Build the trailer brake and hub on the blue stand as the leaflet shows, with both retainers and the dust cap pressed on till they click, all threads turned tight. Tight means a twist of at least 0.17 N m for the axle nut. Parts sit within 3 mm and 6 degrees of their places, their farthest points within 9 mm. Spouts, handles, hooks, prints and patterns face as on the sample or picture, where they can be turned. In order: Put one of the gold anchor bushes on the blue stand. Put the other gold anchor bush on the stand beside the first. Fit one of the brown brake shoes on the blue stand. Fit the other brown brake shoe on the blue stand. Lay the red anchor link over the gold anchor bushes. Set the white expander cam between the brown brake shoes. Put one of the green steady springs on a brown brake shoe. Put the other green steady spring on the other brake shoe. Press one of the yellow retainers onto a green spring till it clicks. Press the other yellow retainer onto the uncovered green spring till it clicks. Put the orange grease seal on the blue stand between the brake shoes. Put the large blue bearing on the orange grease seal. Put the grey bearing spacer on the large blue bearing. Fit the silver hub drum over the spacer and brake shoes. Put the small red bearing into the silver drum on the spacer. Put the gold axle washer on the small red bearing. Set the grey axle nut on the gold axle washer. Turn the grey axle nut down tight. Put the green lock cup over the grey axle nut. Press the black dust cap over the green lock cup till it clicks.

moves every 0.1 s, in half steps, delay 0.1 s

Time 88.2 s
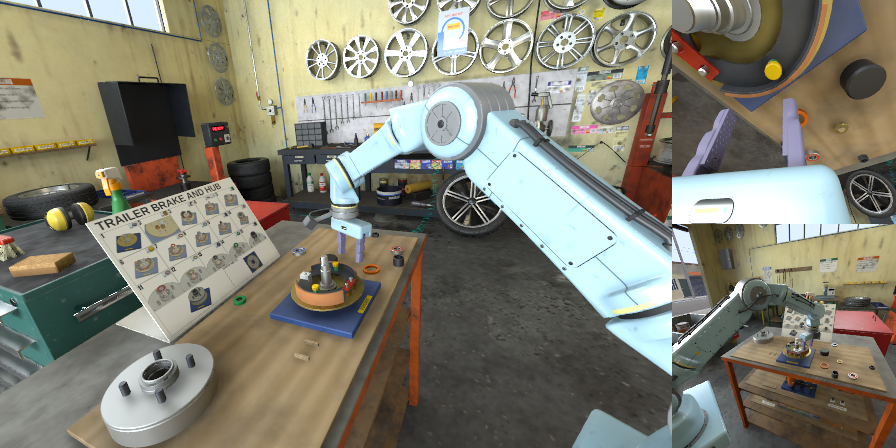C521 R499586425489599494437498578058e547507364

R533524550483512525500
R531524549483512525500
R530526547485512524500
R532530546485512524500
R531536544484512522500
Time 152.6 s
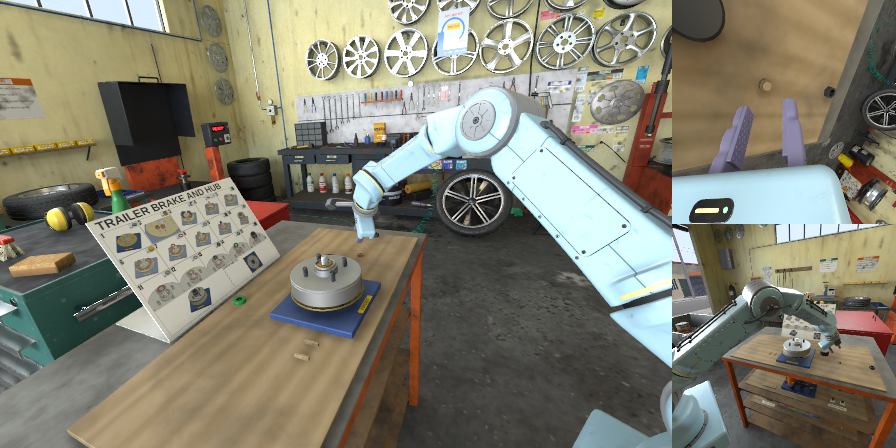C521 R510586462479583552502447585033e562510372

R541518581495556550500
R542520583493556551500
R541520588491554551500
R542522591492554553500
R542526583493546549500
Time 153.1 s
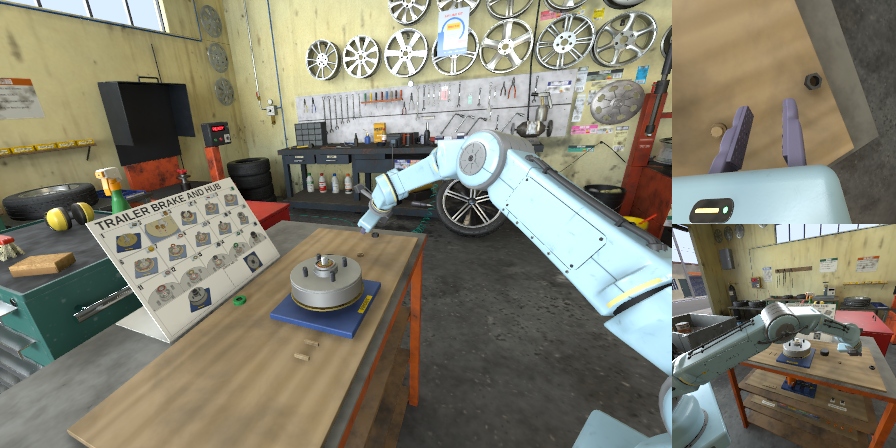C521 R522591486472575560566470568033e568526383

R535528575493538542500
R527532558494530533500
R518534536497522524500
R507524516499512515500
hold
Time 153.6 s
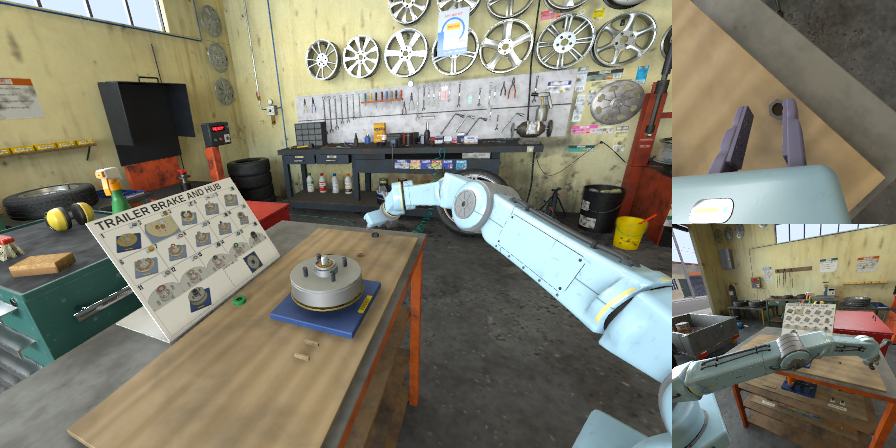C521 R530599501468569565589499545033e570550391

hold
hold
R500500500
hold
R500504500
R501518502500502500500
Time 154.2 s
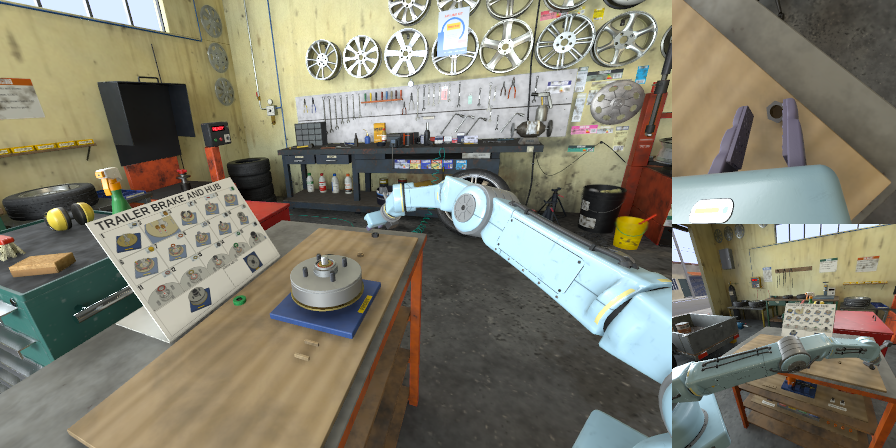C521 R530600502467568565589500545033e570552391

R501530502
R500532500500502500500
R499520498
R497510499
hold
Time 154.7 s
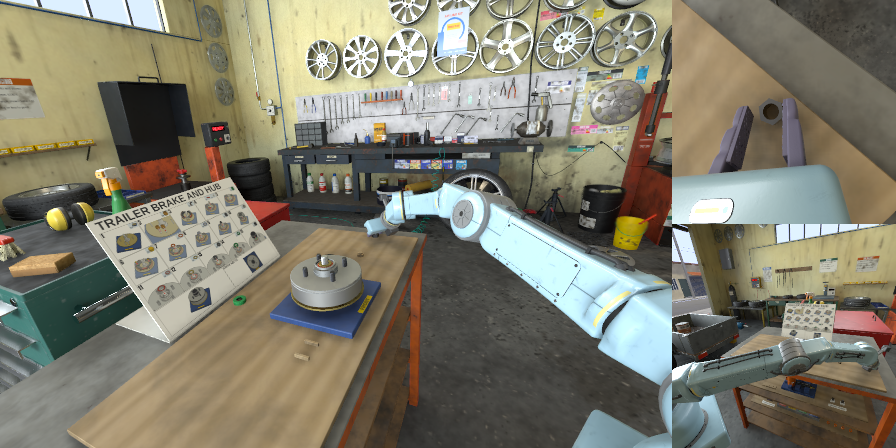C521 R530606502468568566590500543033e570555392

R500500500
R502498499500500500477
hold
hold
hold
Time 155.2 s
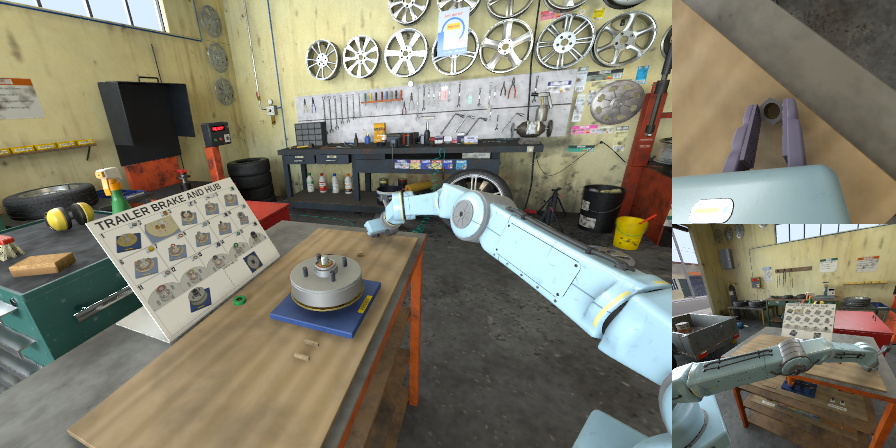C521 R530606502468568566590500543023e570555392

hold
hold
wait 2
R500484500
R497470497499498498500
R484462471495488491500
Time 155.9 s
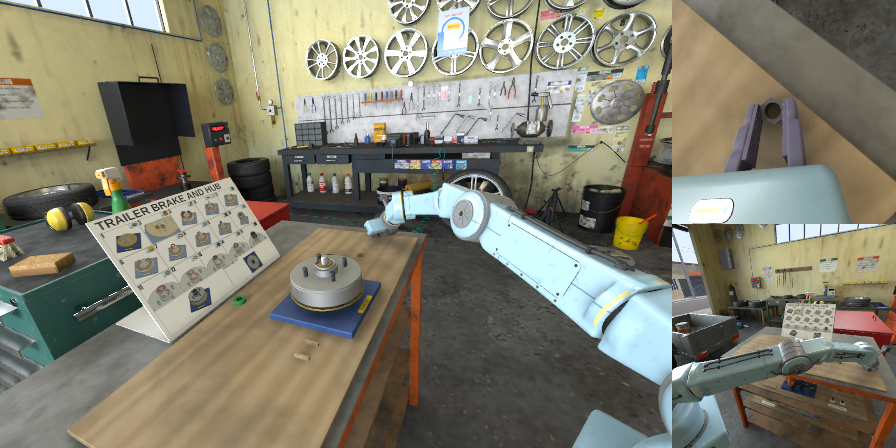C521 R530605502468568566590500543022e570554392

R473464442491474484500
R463462419485462480500e517414482
R457466407482456476500e515424480
R454470404482450478500
R453470402481444481500
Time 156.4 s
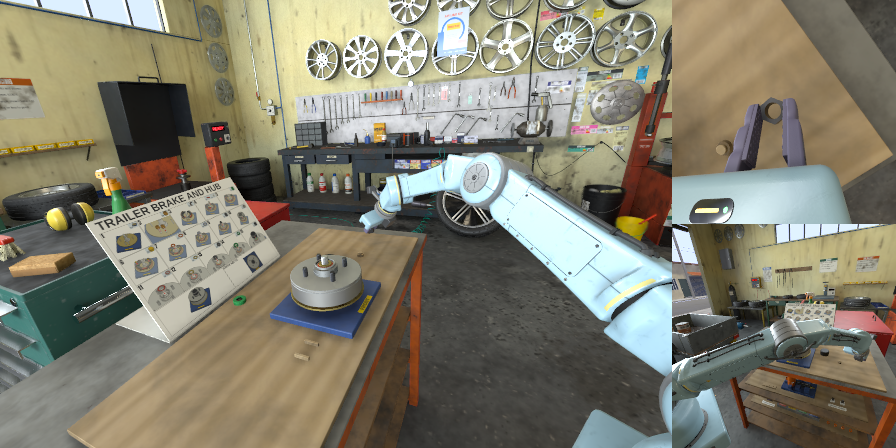C521 R522595486464579550575493566022e572535388

R453470402482438483500
R451470402481436487500
R453470402483434493500
R454470406485434499500
R454468406485436505500
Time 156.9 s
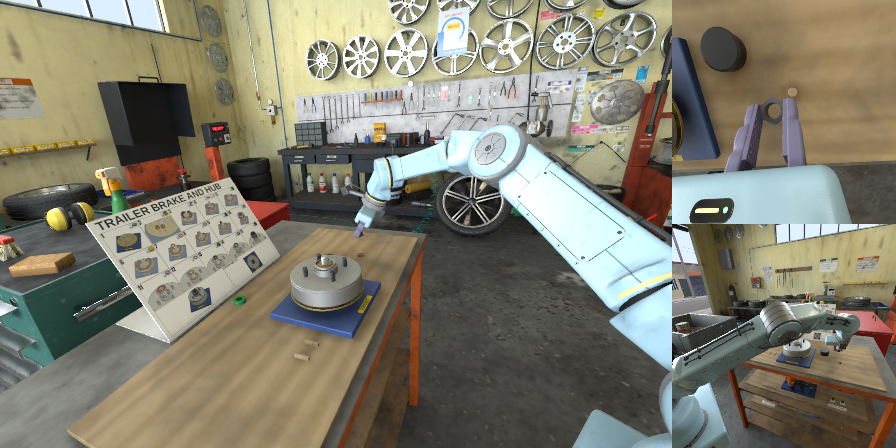C521 R509587459457589514526497596022e573524383

R454468404484434509500e503502501
R456468403485436513500
R456466403487438519500
R453464402488440523500
R454464404489444525500
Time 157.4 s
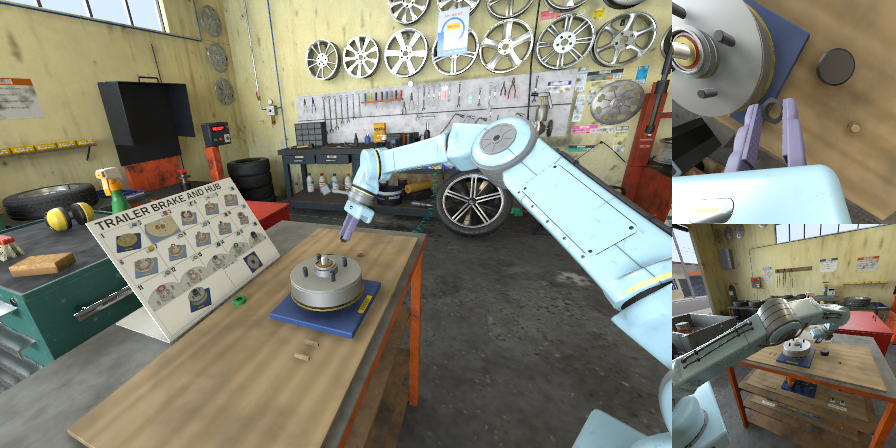C521 R497577433451584476467508594022e574522383

R454470406490452527500e501506504
R456478411492458526500e504510505
R468496435494470521500
R481512460495480516500
R491512480
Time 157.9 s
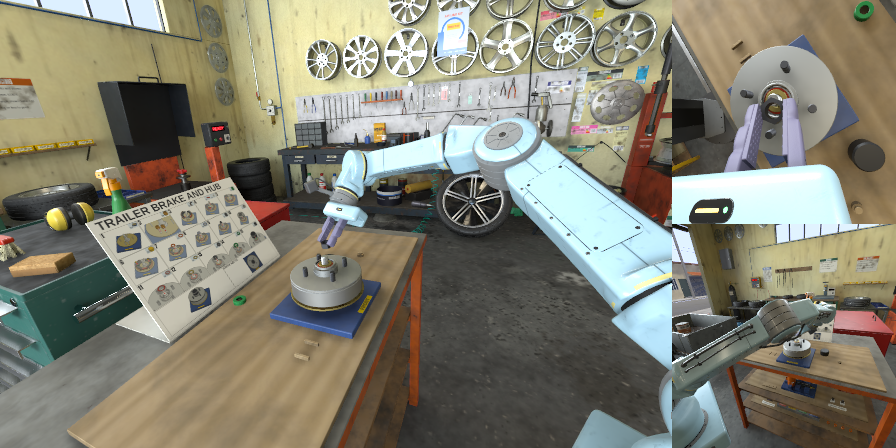C521 R486571409450570449430502572022e574523383

hold
hold
hold
R501506502
R501510502
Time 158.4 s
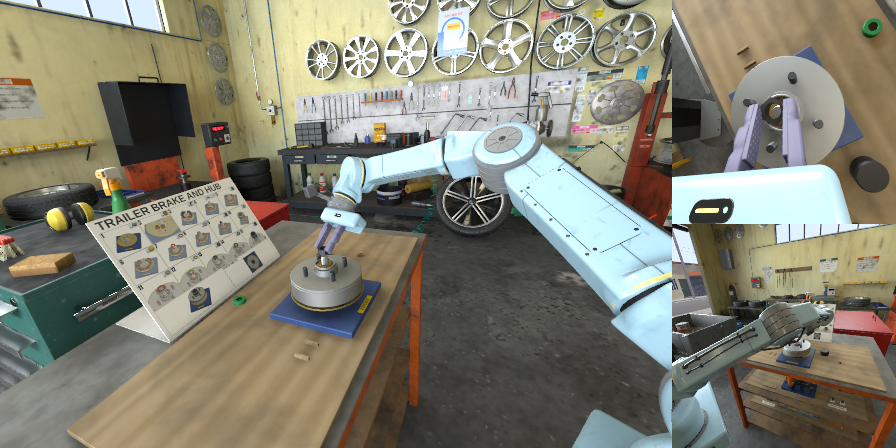C521 R485573406450568446427500569022e574525384

R501510502
R501508502
R500510500
R500512500
R500514500
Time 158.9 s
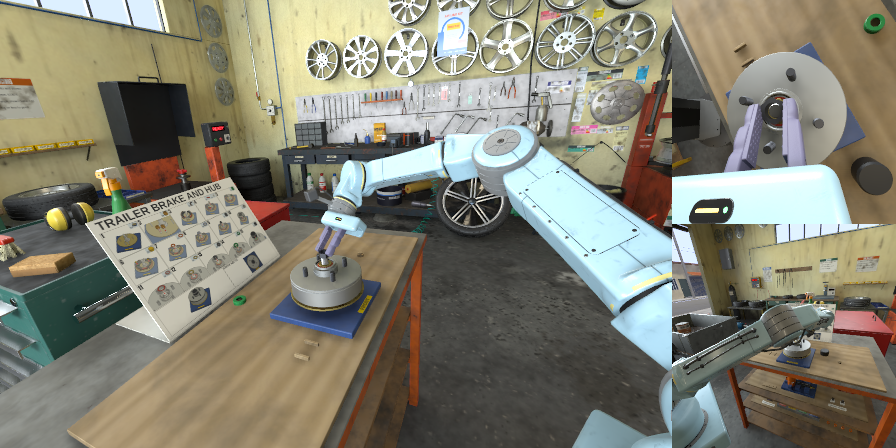C521 R485575407450568446427500569022e574526384

R500516500
R500510500498498501500
R500504500
R500500500500500500500
hold
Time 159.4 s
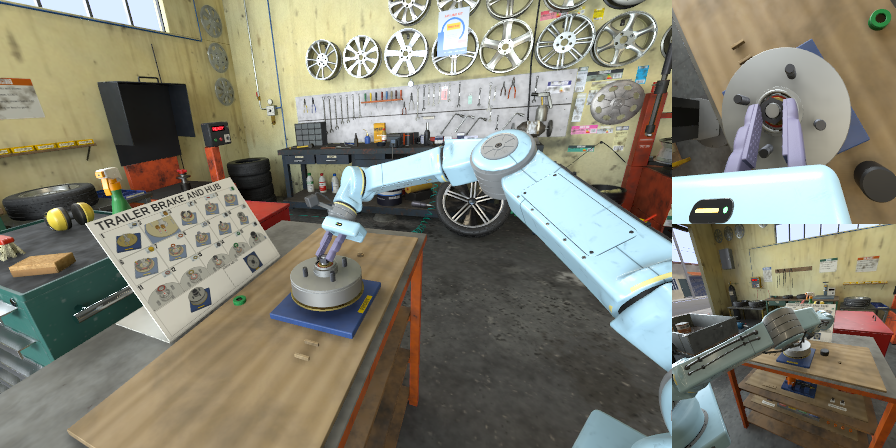C521 R485578407450567445427501568022e574528385

hold
R500500500500500500510
hold
hold
hold
R500500500
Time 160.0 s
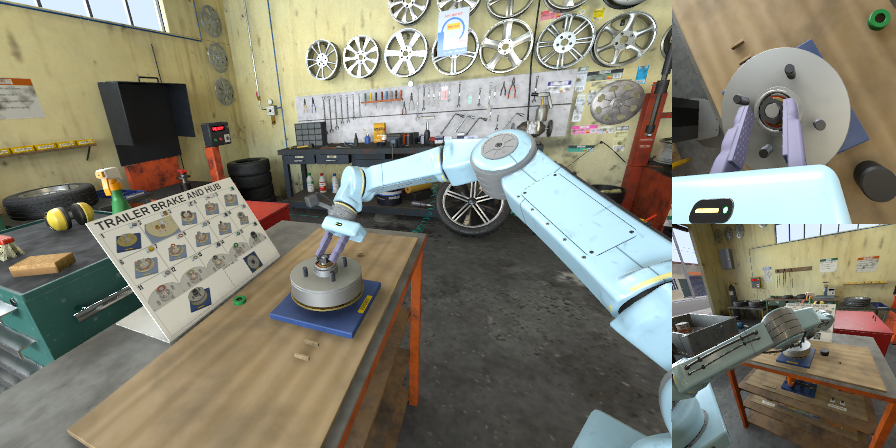C521 R485578407450567446427500568032e574528385

R497500503
R496500506502500499500
R496502506508500493500
R499502503518500484500
R499502498529500472500
R502502499535500465500
